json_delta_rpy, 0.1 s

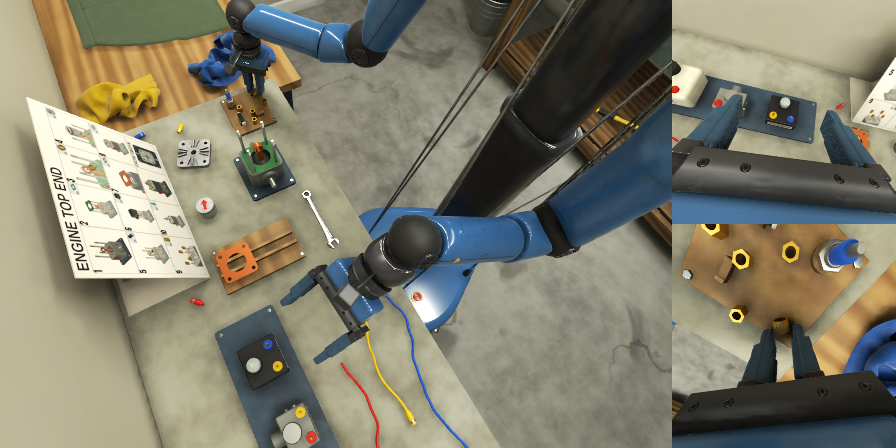R 358 -556 25, 4 4 -100, 73 -69 0, 22. L 544 151 250, 81 5 -59, 7 -100 0, 94. Base. Camera 560 235 853, -22 -33 -92, -87 48 3

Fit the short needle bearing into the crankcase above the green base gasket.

{}
